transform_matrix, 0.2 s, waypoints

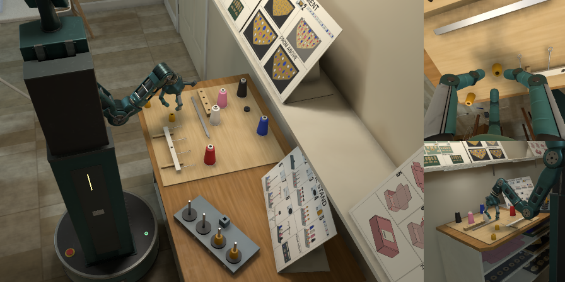R 151 -418 102, 0 -1 -100, -71 70 -1, 41, tips 0 -29 152, 25 14 152, -25 15 152. Base. Camera -1260 -97 1440, 63 -23 -74, -30 -95 4
matrix: -0.702 -0.712 0.001 0.151 -0.712 0.702 -0.009 -0.418 0.006 -0.007 -1.000 0.102; gripper: 0.041; thumb: 0.000 -0.029 0.152; index: 0.025 0.014 0.152; middle: -0.025 0.015 0.152
base: 0.000 0.000 0.000

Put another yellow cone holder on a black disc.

matrix: -0.686 -0.728 -0.004 0.149 -0.728 0.686 -0.002 -0.406 0.004 0.001 -1.000 0.079; index: 0.024 0.014 0.152
